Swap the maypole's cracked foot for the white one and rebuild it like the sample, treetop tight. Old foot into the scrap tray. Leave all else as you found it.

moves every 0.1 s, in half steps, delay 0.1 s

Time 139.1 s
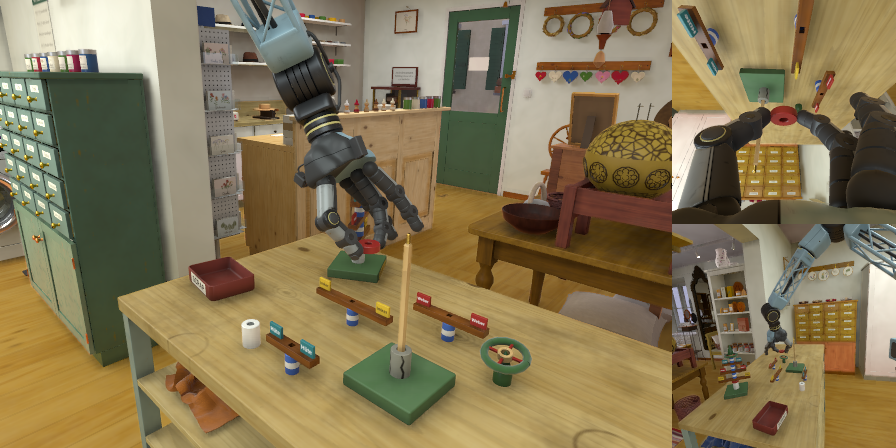C518 R512563422537587468570497571033t500471676i530594676m500527678r470595676e433416385

R477592565e529564561
R480586551e524560556
R487576534e520552545
R493556515e515536527
R497538504
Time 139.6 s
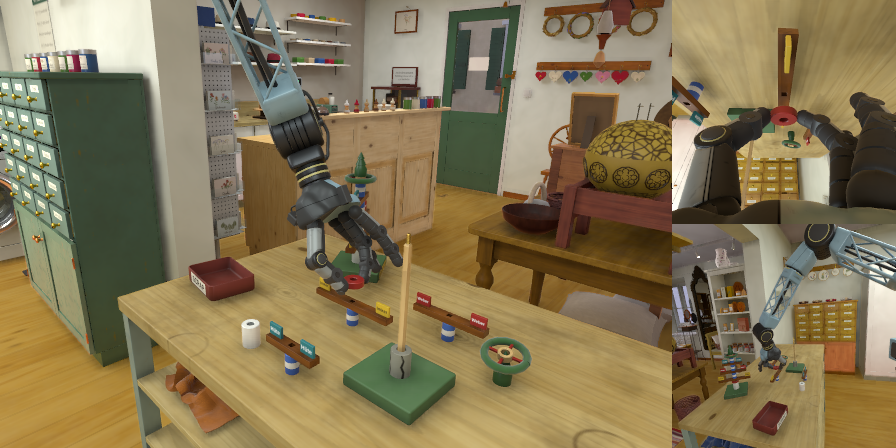C518 R508585435536587468570497571033t500471676i530594676m500527678r470595676e441431400

R500516500
hold
hold
hold
R500500498500502500500
hold
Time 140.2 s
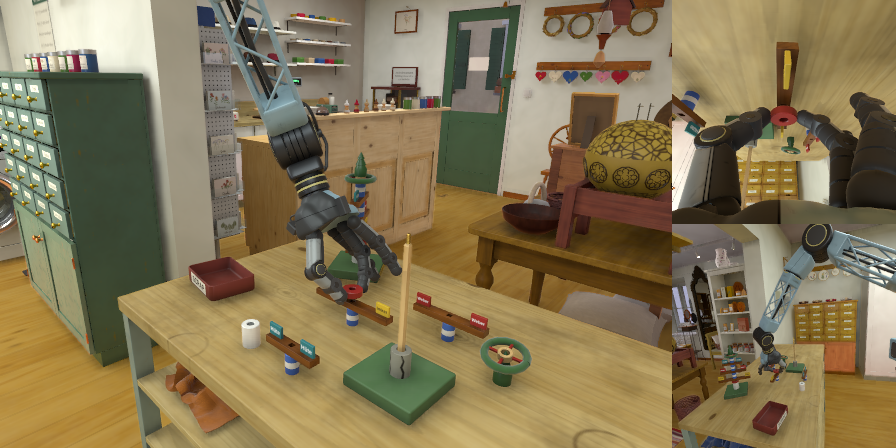C518 R508588435537587468570497571033t500471676i530594676m500527678r470595676e442434402

hold
R500506500
R500514500
R500518500
R500514500
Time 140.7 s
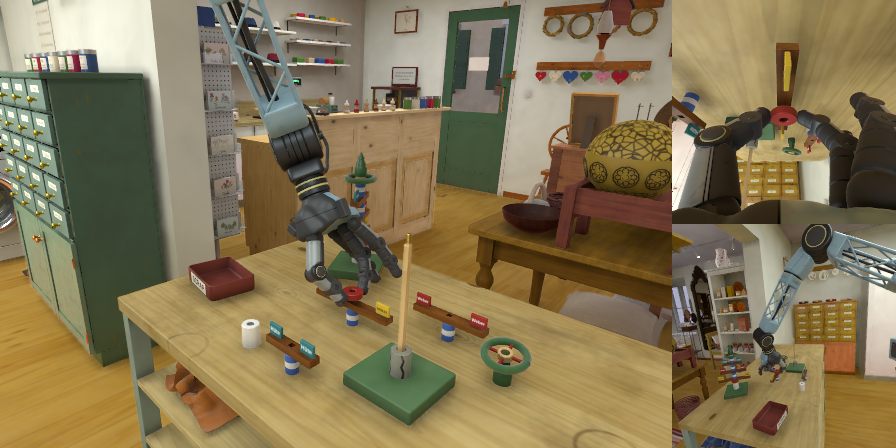C518 R508589435536587468571497571033t500471676i530594676m500527678r470595676e442435402

R500508500
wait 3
Rt500504499m500494498
Rt500499500m500499500
Rm500501500
Rt500499500
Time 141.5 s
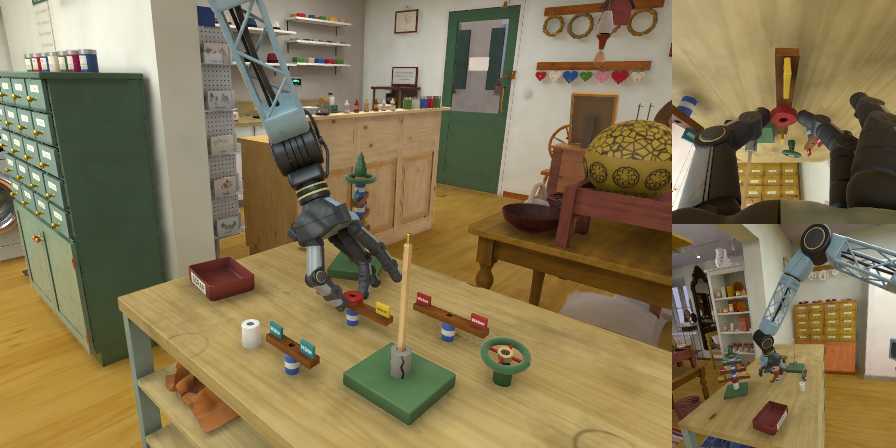C518 R508591435537587468571497571035t500469676i530594676m500528678r470595676e443437403

Rt500499500m500501500
Rt500499500i500502499m500501500r500502499
Rt500495500i500504498m500505500r500504498
Rt500494500i500514493m500506500r500515492
Rt500495500i500522488r500520488
Rt500498500i500520488r500519488
Ri500515489r500515489
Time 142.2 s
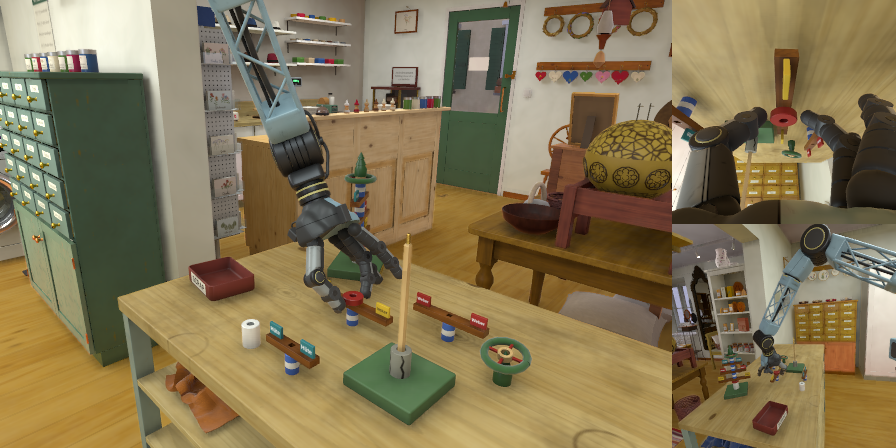C518 R508591435536587468571497571047t500464676i530608670m500534678r470608669e443437403

Ri500509493r500510492
R498492500i500506495r500506495
R500478498
R503464482t500504500i500501499m500496500r500502498
R508454459t500503500m500495499r500500501e492460460
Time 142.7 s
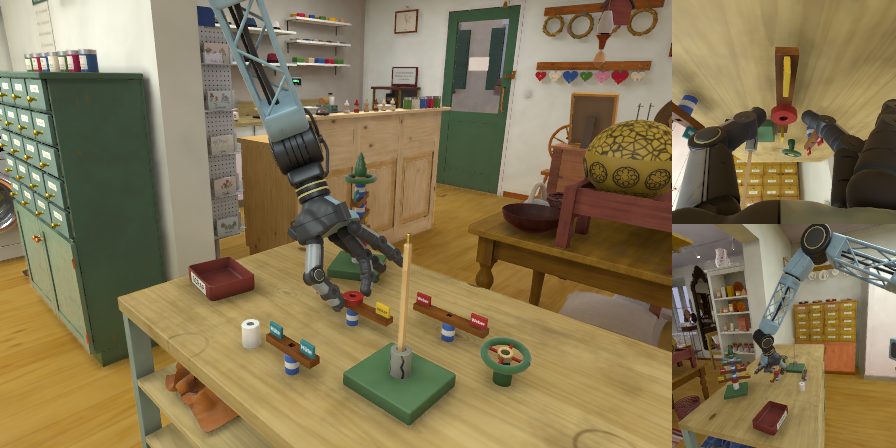C518 R508590435537587468571497571048t500463676i530624657m500535678r470624658e442435403

R515458432t500501500m500498500r500501499e494456448
R520468410t500501500m500498500e497460442
R524482397500500500500t500504499i500498501m500494499r500498502e499468443
R527488393t500501500i500500499m500499500r500501500e501472443
R530500396t500501500i500501499e508486449
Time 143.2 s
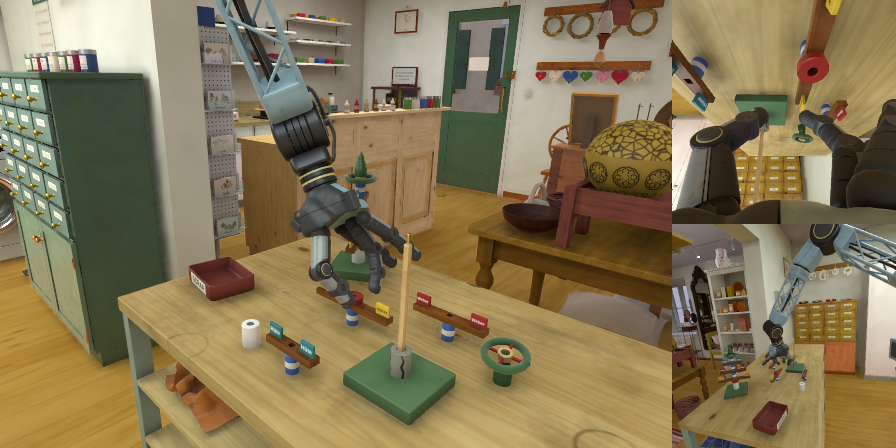C518 R512581418537587468570496571040t500466676i530624658m500530678r470624657e441426391

R538516401
R539536416
R539544434
R530540459
R521530476
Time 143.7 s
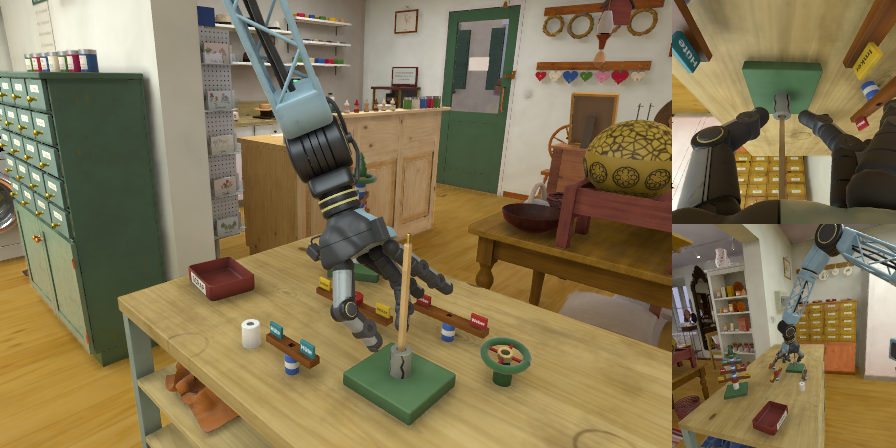C518 R520586395536587468570496571039t500467676i530625657m500530678r470623658e445427381

R510516490
hold
R500500498
hold
hold
Rt500501500m500498500
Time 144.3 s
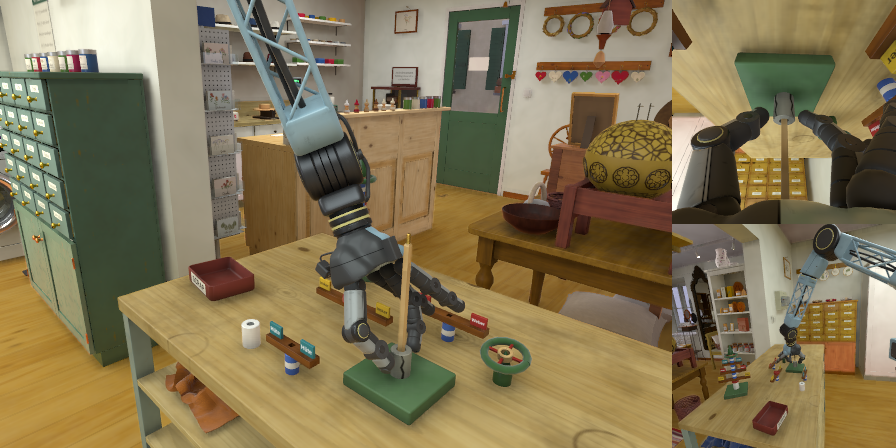C518 R523590391537587468570496571039t500467676i530625657m500530678r470623658e448430381

Rt500505500m500495500
Rt500508500m500495500
Rt500505500m500495500
Rt500505500m500495500
Rt500501500m500498500
Rt500503499i500498502m500495498r500500499
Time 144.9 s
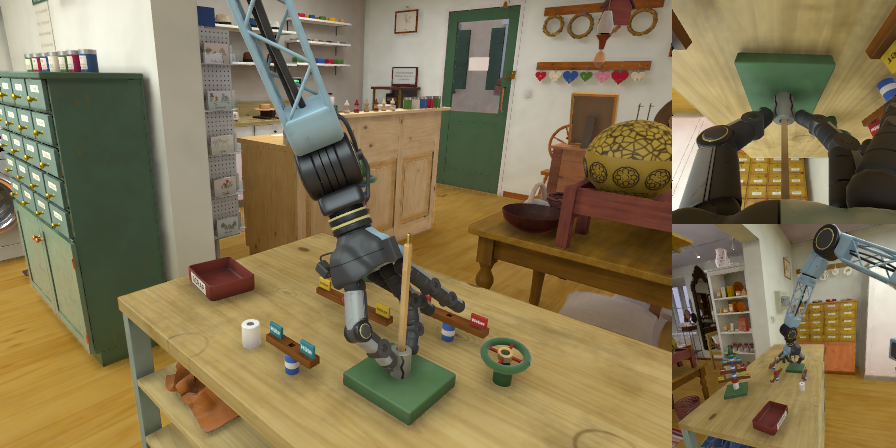C518 R523590391537587468570496571027t500474676i530625657m500524678r470623658e448430381

R500500502t500506498i500493506m500491497r500496503
R500496502t500507498i500493506m500489496r500492506
R500482500t500507498i500492506r500493506
R498462500t500508498i500492506m500489497r500495503e488474479
R498430500i500492506r500498502
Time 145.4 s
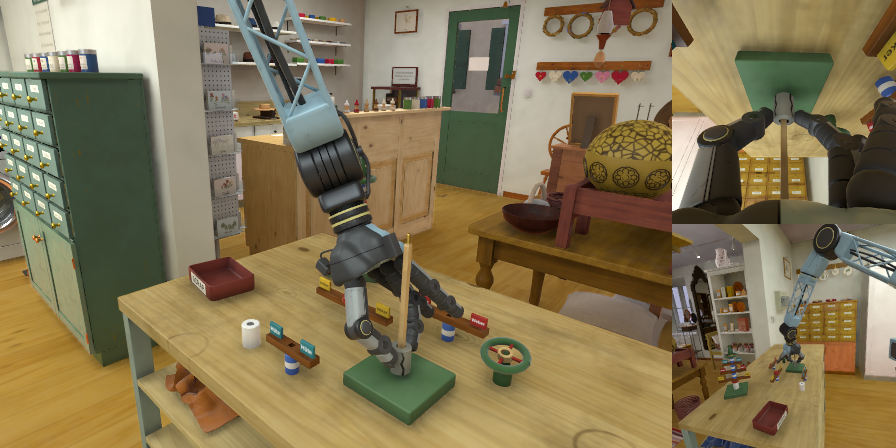C518 R524588391537587468570496571025t500474676i530616664m500523678r470612668e448430381

R500402500i500492505r500497502
R500384500i500492505r500493504
R498380500i500492505r500494503e447434457
R500380500i500492505r500496502e448438455
R500380500i500492504r500495502e447442459
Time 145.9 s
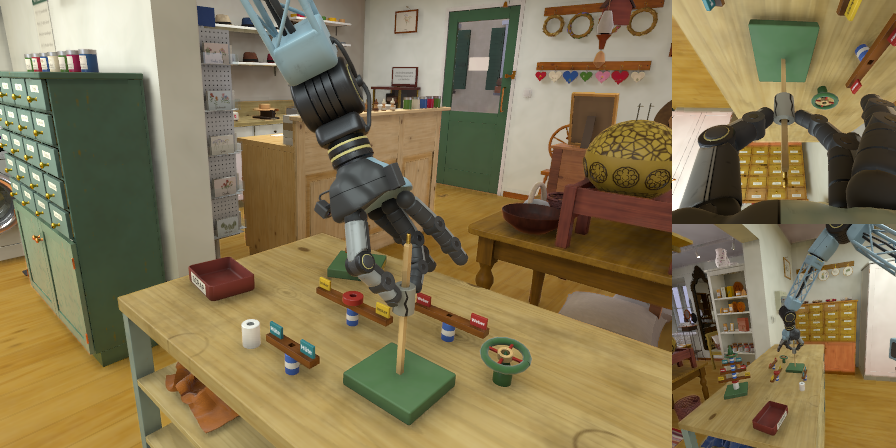C518 R523562391537587468570496571025t500475676i530604672m500523678r470604672e437415373

R500380502r500494503e443446467
R500384502i500496502r500494503
R498396502i500496502m500488496r500494503
R493414507
R480448520
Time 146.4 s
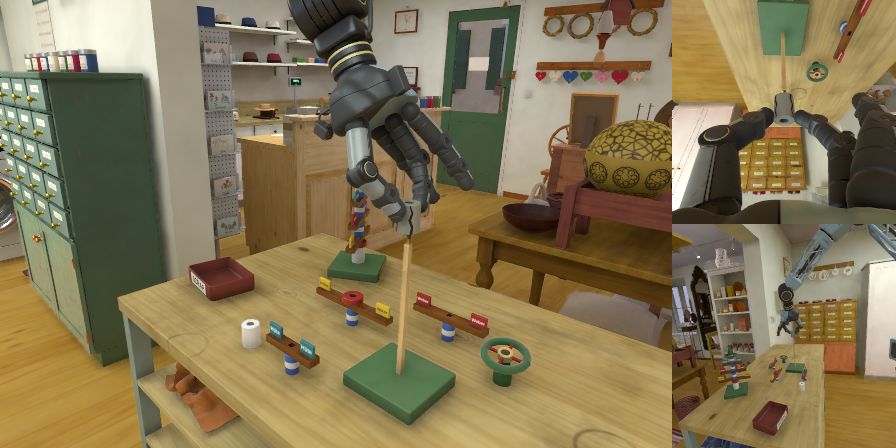C518 R523534392537587468570496571025t500475676i530596676m500523678r470596676e423402365

R462478537
R441508560e486492522
R427526573e490498531
R420542576
R422550578
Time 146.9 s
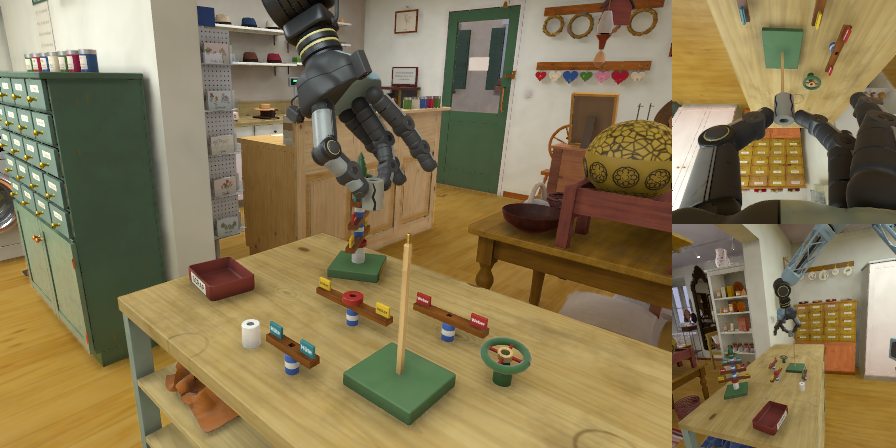C518 R510533404537587468570496571025t500475676i530595677m500523678r470595677e417398368

R422552576
R422552575
R422552575e507518546
R424552577
R424552575
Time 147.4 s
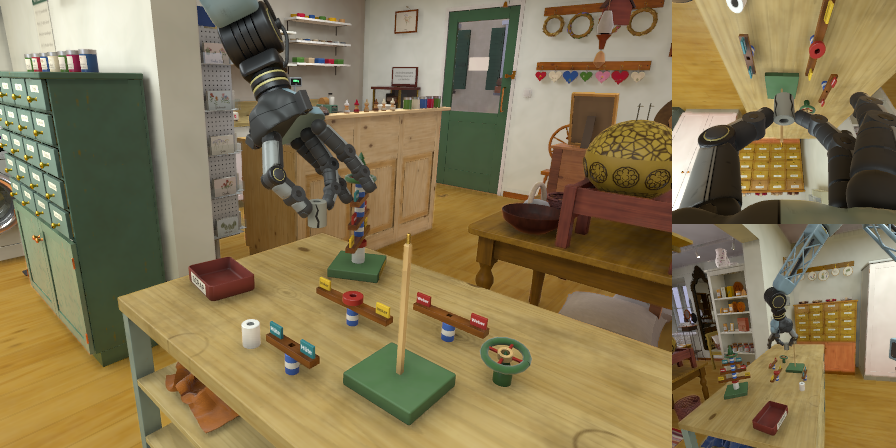C518 R491546424537587468570496571025t500475676i530595677m500523678r470595677e417401381

R422552575
R422550576e505526560
R422552576502500502500e507530560
R424552575e504534562
R422552575e501536567
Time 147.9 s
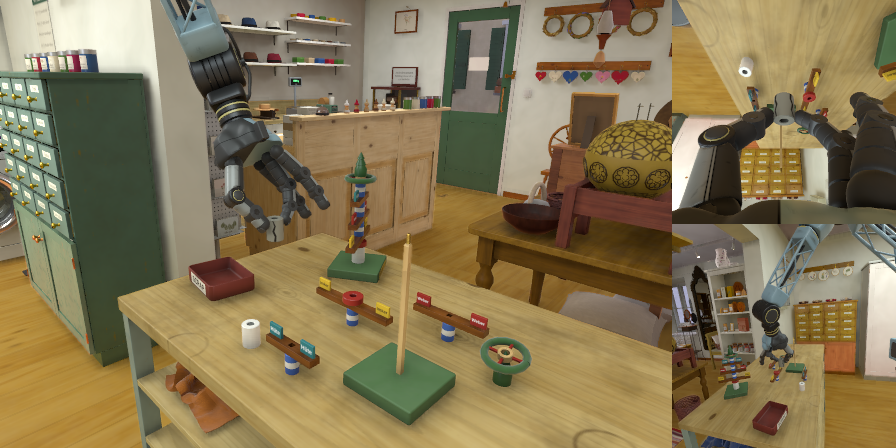C518 R471559443536587468571497571025t500475676i530595677m500523678r470595677e418408396

R422552575e497538569
R422552576e494540570
R424552575e493544570
R424550575e491546569
R430546566e490544563
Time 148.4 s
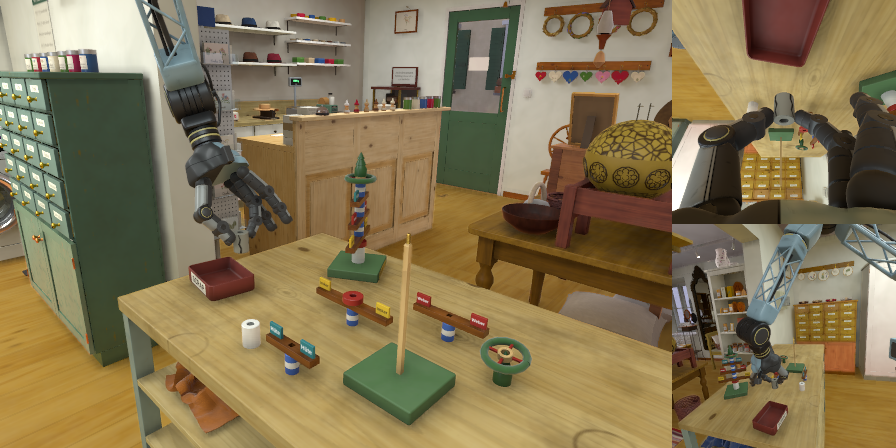C518 R452572462536587468571497571025t500475676i530595677m500523678r470595677e417418414

R440538558e488538553
R459526541e491526537
R475518526e493518523
R490508510e498506510
Re500502502
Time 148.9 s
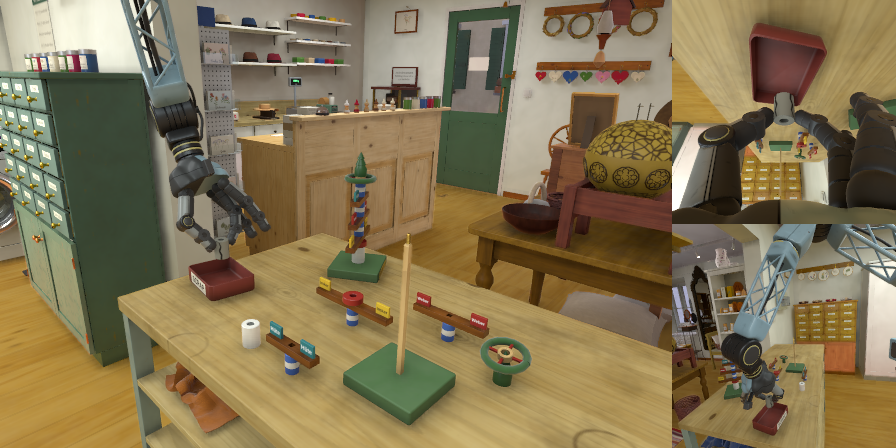C518 R440580474536588468571497571025t500475676i530595677m500523678r470595677e415426426

R500498500
hold
hold
R500512500
R500528498
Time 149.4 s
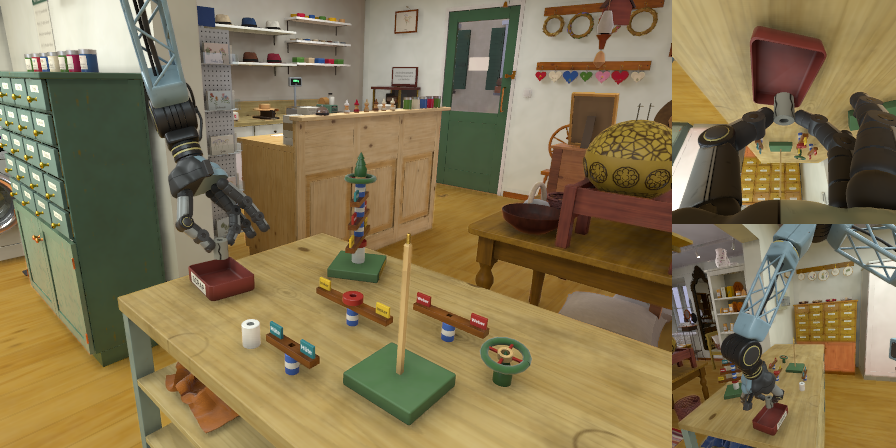C518 R440580474536588468571497571025t500475676i530595677m500523678r470595677e414426426

R500548498e510532522
R498558500500500498500e511540527
R498554500
R500540500
R500526500
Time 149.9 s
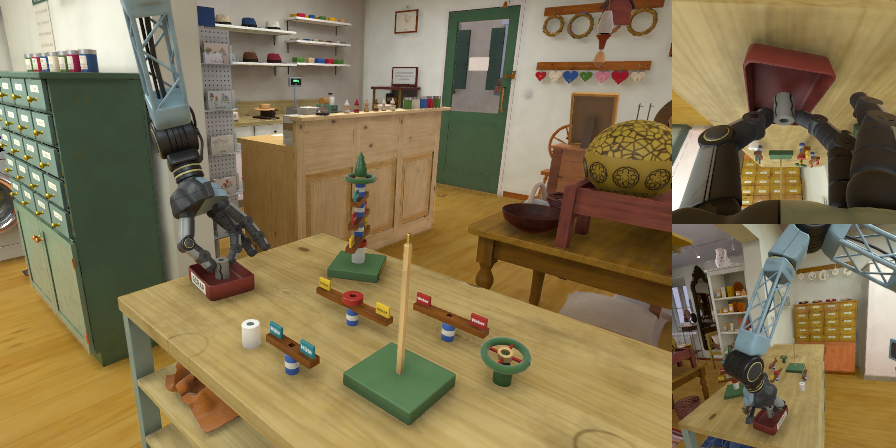C518 R440592474537587468571496571025t500475676i530595677m500523678r470595677e416434432

R500518500
hold
hold
hold
hold
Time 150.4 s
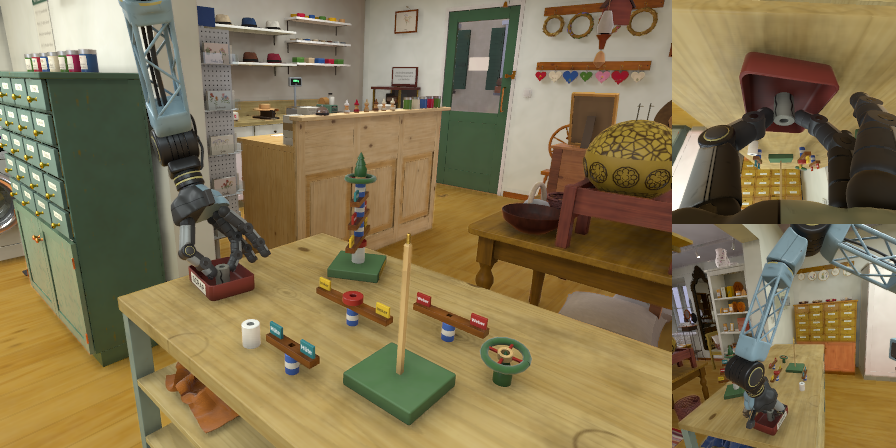C518 R440595474537587468571496571025t500475676i530595677m500523678r470595677e417437434

Rt500505498m500492497
Rt500502499m500497499
Rt500499500m500501500
hold
Rt500499500
Rt500499500m500501500
Rt500497500m500503500
Rt500495500m500504500
Rt500496500i500506497r500505497
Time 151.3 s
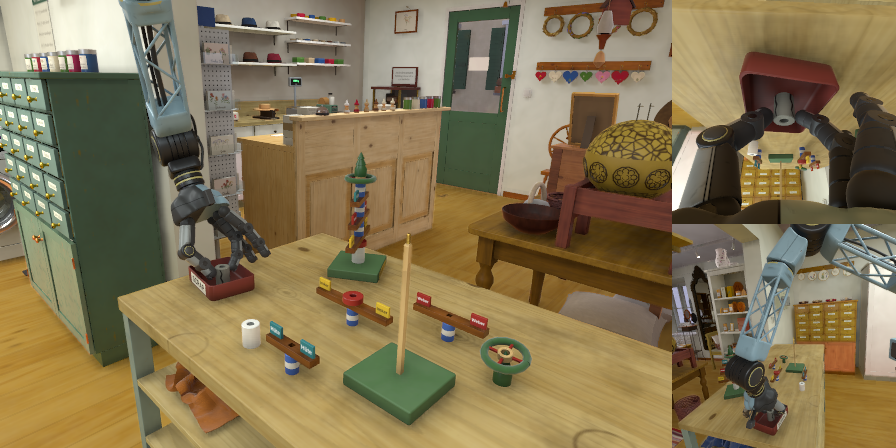C518 R440595474537587468571496571030t500473676i530595677m500526678r470595677e417437434

Ri500517491r500517491
R500498498i500520488r500520488
R501486496i500519487r500516490
R503472493t500498500i500514490m500501500r500514489
R511464474i500510492r500511492
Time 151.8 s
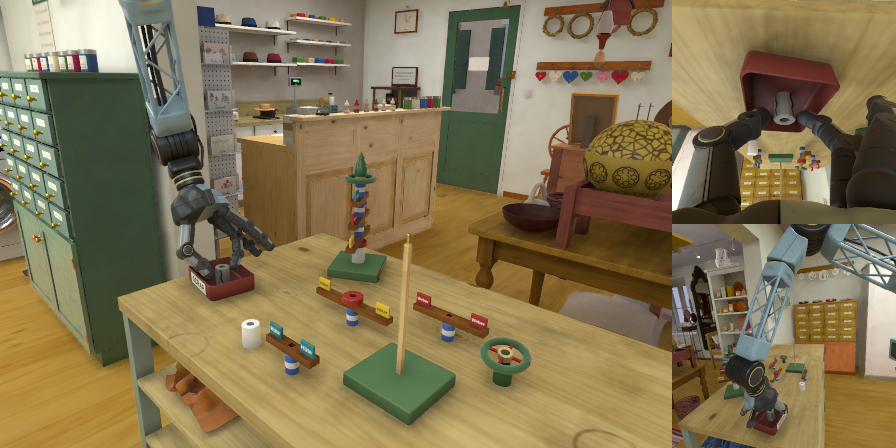C518 R440594473537587468571496571037t500469676i530614666m500529678r470613666e416436433

R522464451i500506495m500501500r500508494e508460459
R533478423r500504497e515462452
R542490408e520466451
R544500399e519472453
R546500399e517472452
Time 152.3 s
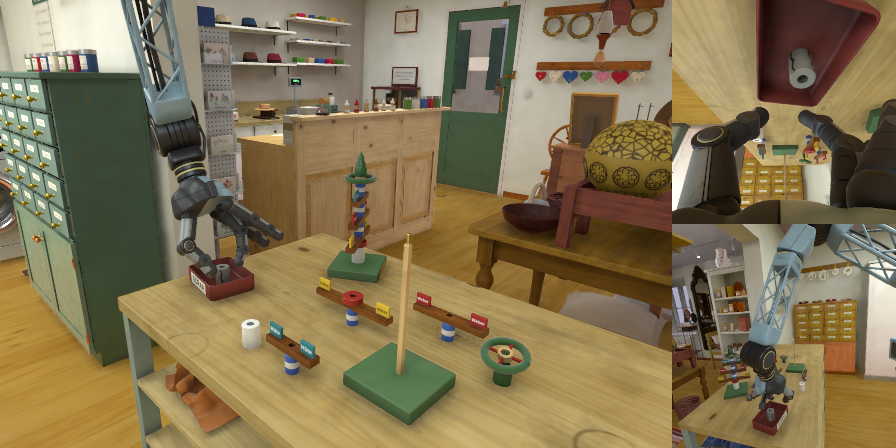C518 R446588459537587468570496571040t500467676i530624658m500530678r470625657e418427423

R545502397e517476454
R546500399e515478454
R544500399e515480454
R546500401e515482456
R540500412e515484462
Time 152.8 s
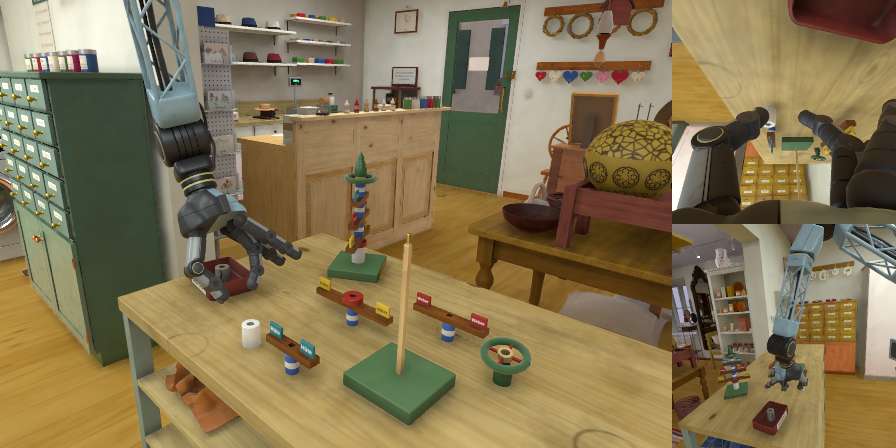C518 R457588434537588469570496571040t500467676i530624657m500530678r470625657e423421411

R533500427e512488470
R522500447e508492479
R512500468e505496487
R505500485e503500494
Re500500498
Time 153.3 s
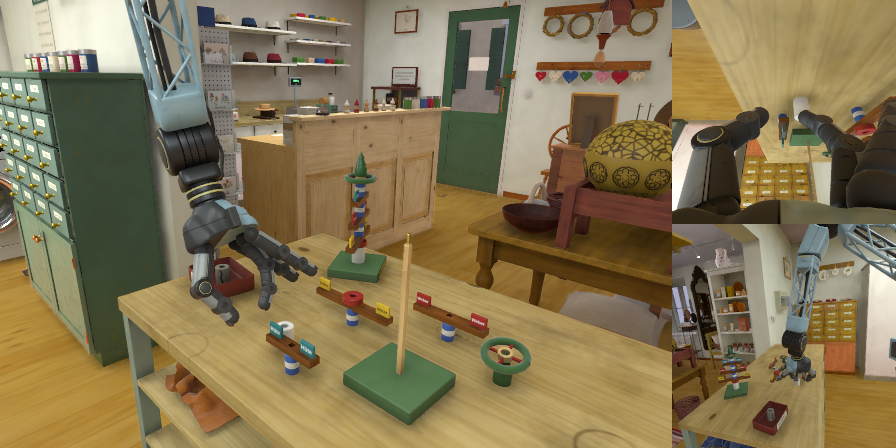C518 R465588417537588469571496571040t500467676i530624657m500530678r470625657e425418404

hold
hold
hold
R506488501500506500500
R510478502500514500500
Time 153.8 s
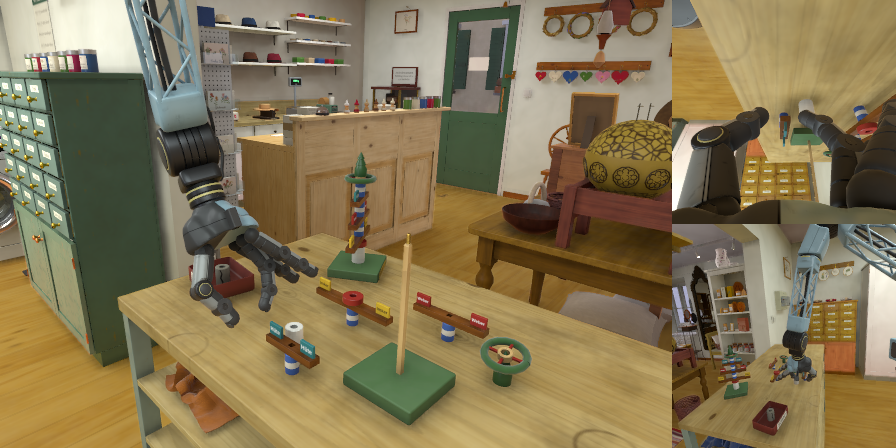C518 R465588416537587468571496571040t500467676i530624657m500530678r470625657e425418404

R516478501500524500500
R520488500498532500500
R526494501498538500500
R526498503500540500500
R524500501500538500500e531522488
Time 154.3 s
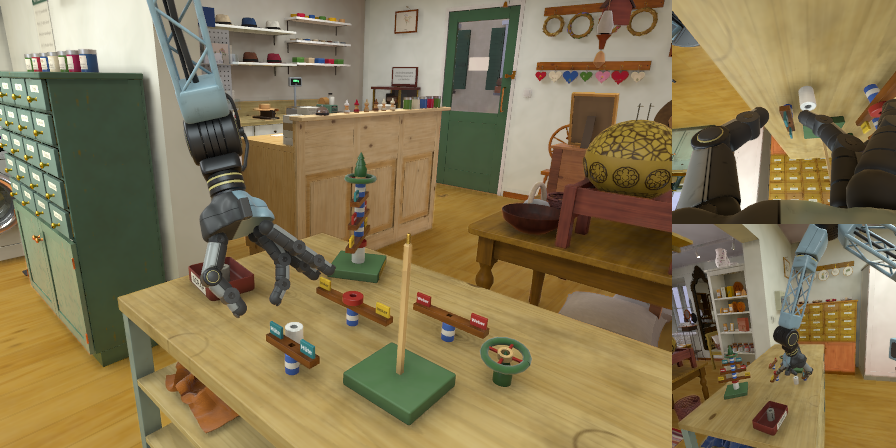C518 R470584416528587459586496551040t500467676i530624657m500530678r470625657e427418402

R526500501500538500500
R526500501500538500500
R526500501500538500500
R526500501500538500500
R527500499500538500500
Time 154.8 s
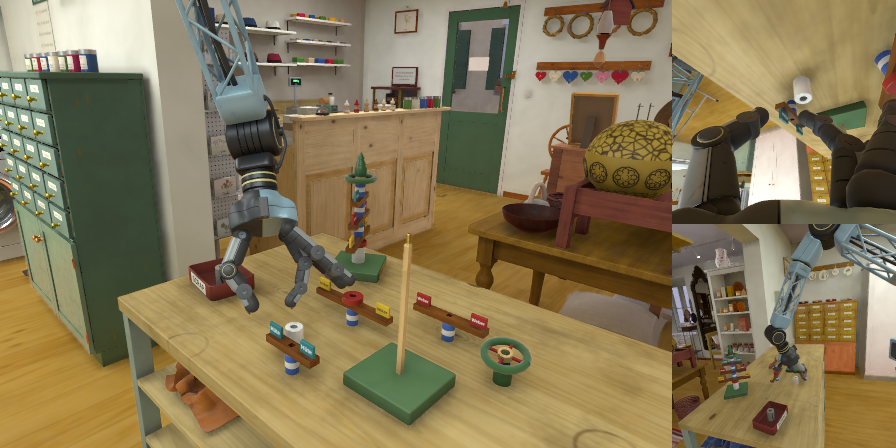C518 R476584416513587453598496519040t500467676i530624657m500530678r470625657e434424400

R527500499500538500500
R527500499500538500500e531526486
R527506499500538500500
R525512499500536500500
R516518499500528500500
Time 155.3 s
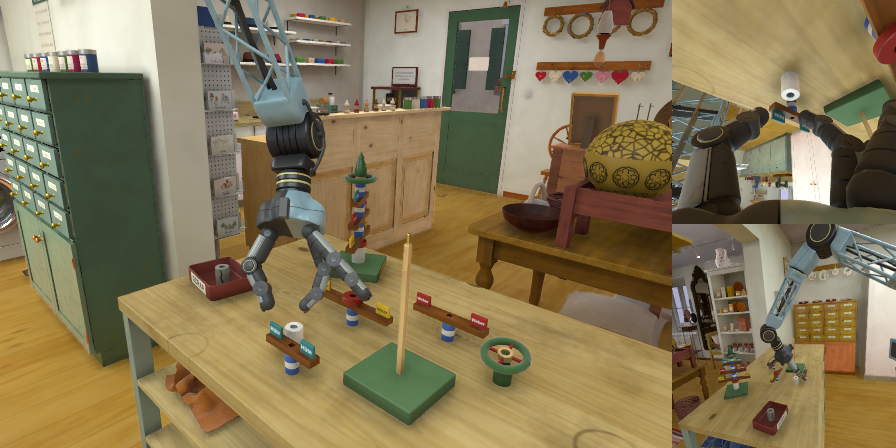C518 R482585416496587451599496485040t500467676i530624657m500530678r470625657e441430397

R510518500500516500500
R504514501500506500500
hold
hold
hold
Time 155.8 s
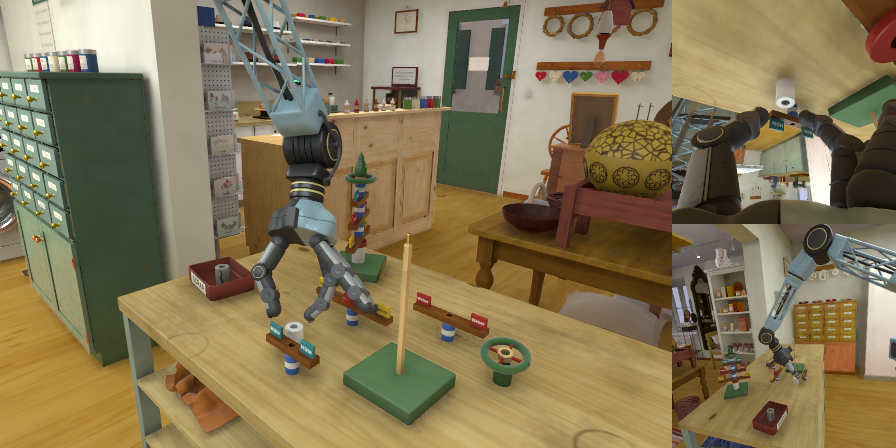C518 R484588416491587452597496475040t500467676i530624657m500530678r470625657e445435397

hold
R502508498
R502518498
R504532499502500500500
R502540500
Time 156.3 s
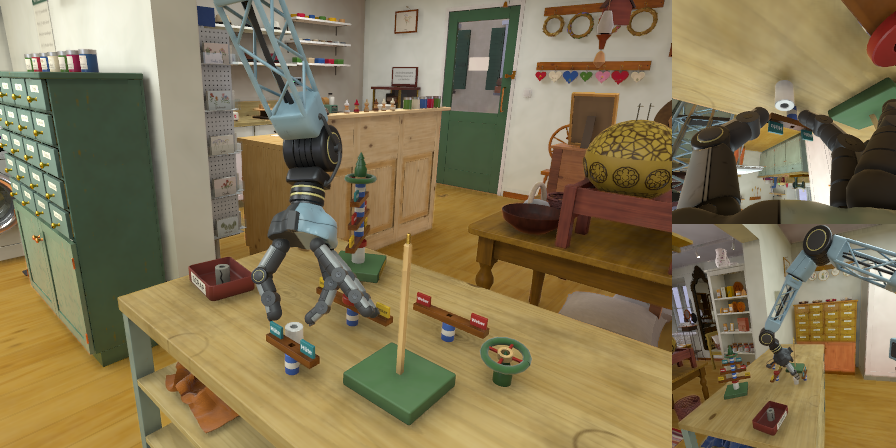C518 R484590416491587452597496475040t500467676i530624657m500530678r470625657e446436398

R500534500
R500522500e510516502
R500510500
hold
hold
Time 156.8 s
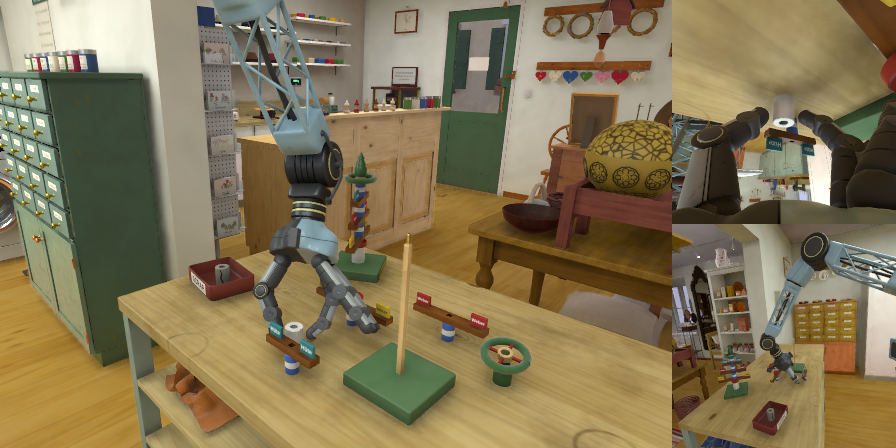C518 R485597416491587452597497475040t500467676i530624657m500530678r470625657e448441399

Rt500502500m500498500
Rt500505500m500495500
Rm500495500
Rt500505500m500495500
Rt500505500m500495500
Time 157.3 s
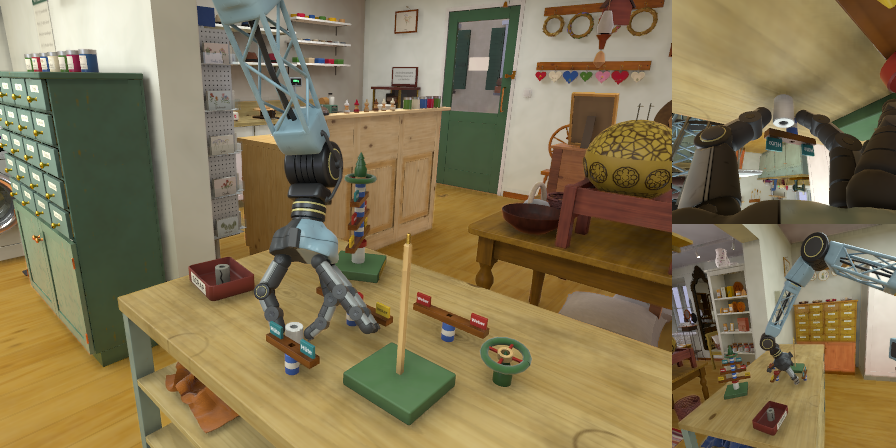C518 R485597416491588453597497475031t500471676i530624657m500526678r470625657e448441399

Rt500505500m500495500
Rt500501499m500498499
Rt500503499i500498502m500494498r500499501
Rt500506498i500493506m500489496r500495505
Rt500507498m500488496r500490508
R500498500t500508497i500492506m500488496
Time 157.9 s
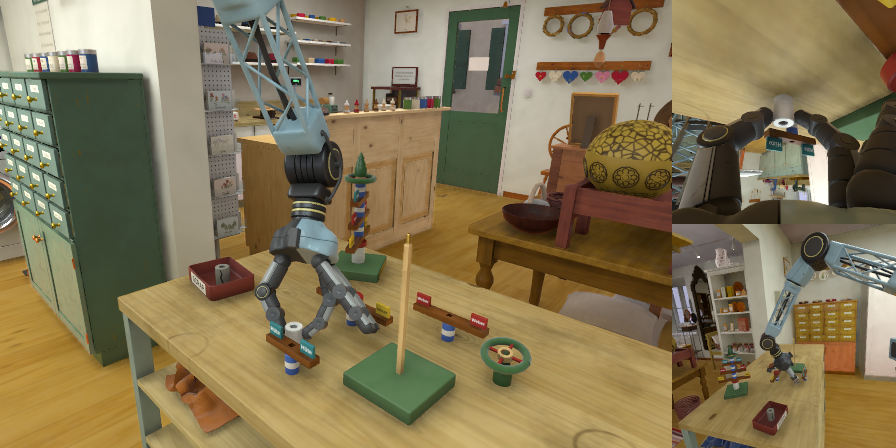C518 R485597416491588453597497475026t500474676i530622659m500523678r470623658e448441399

R500484500i500492506r500492506
R502466498t500508498i500492506r500492506
R507436495500494500500i500492505r500492505
R514412491500488500500i500492505r500492505e471442470
R525398487500480500500i500492505r500493504e466432463
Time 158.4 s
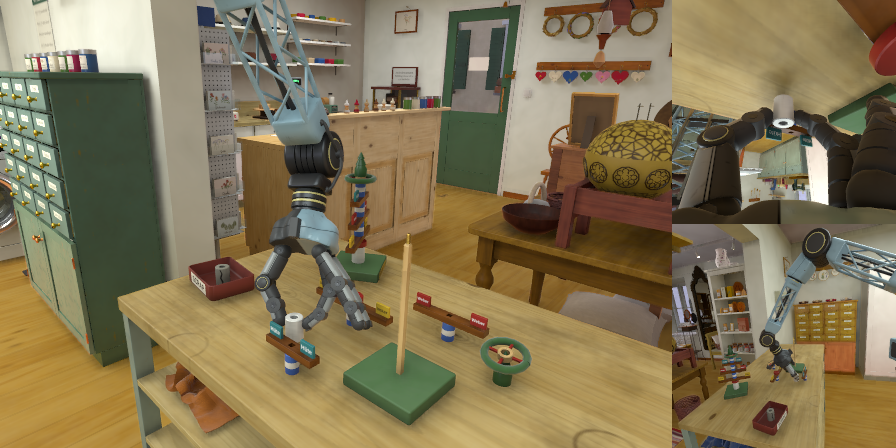C518 R485590415491587452597497476025t500474676i530610669m500522678r470610669e446436397

R533398478500474500500i500492505r500492504e467436461
R540410473500468500500e466442463
R545420470498466500500i500497501r500495503e470450464
R547430468498464500500r500494502e474458464
R548436471498462500500
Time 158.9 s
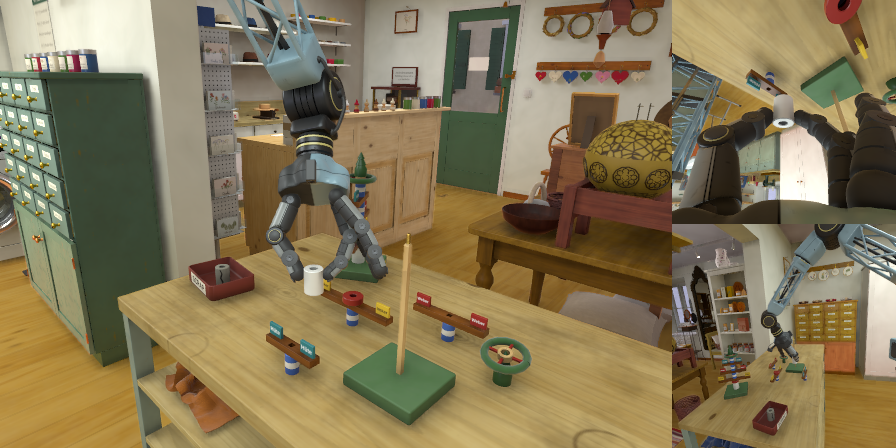C518 R494567410503588452600496500025t500474676i530599675m500522678r470599674e437420387

R547440468500462500500i500497501r500497501
R547440468500462500500
R547440466500462500500i500496502
R547440468498462500500
R547440468498464500500e474468454
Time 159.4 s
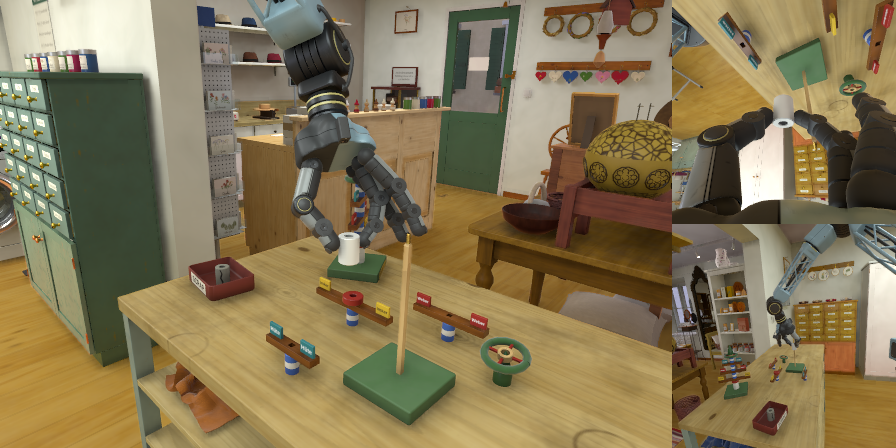C518 R506551402519588456594497533025t500474676i530596676m500522678r470595676e430410378

R547440470500464500500e475470450
R549440467500464500500e475470450
R547442468500464500500
R540454473500468498500
R531470477500474498500
